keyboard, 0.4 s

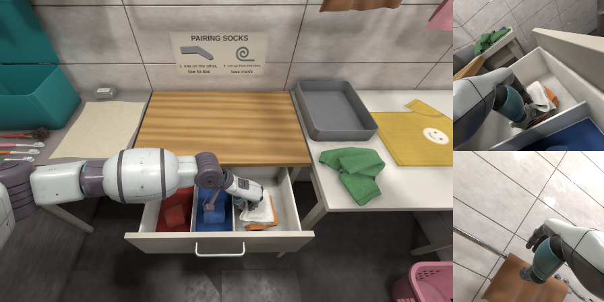R 323 61 655, -1 65 76, 0 -76 65, 52, tips 21 22 153, 30 94 155, 6 94 155. L 79 705 298, 9 100 0, -100 9 -3, 0, tips 23 -43 154, 29 -65 155, 6 -63 154. Base. Head 0 52. Camera 1403, 0 79 61, 100 0 0

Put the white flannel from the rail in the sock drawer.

L> d2 f1 s1 x1
